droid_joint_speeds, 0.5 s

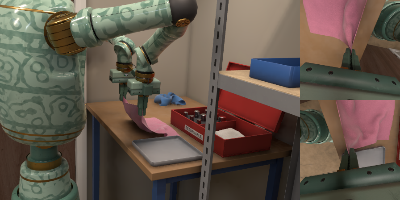R joints 116 32 -129 131 -111 62 -13, 334 -127 108, 0 8 -100, 100 -1 0, 2. L joints 92 27 -102 124 -132 103 -25, 337 92 107, 1 9 -100, -100 1 -1, 2. Torso joints 370. Base. Camera -117 -1179 449, 40 88 -25, 91 -40 5

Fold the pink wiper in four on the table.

[0.02, 0.01, 0.01, 0.18, -0.11, 0.04, 0.19, 0.98, 0.00, 0.00, 0.02, 0.16, -0.01, 0.05, 0.14, 1.00, 0.000, 0.000, 0.000, 0.000]
